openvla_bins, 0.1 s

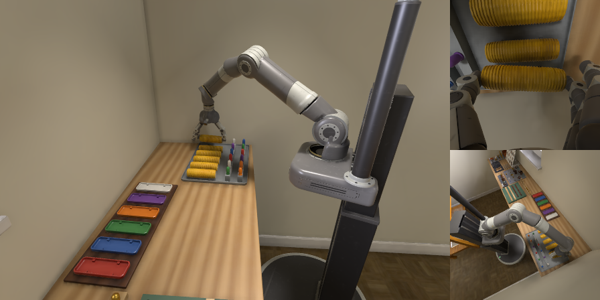R -84 -79 1472, 3 83 55, -97 -10 20, 131, tips 0 -80 177, 30 96 176, 0 74 179, -30 96 176. Base. Camera 660, 1 -90 -43

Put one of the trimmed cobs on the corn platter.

124 129 114 128 143 136 195 128 128 128 128 128 128 128 128 128 128 128 128 128 128 128
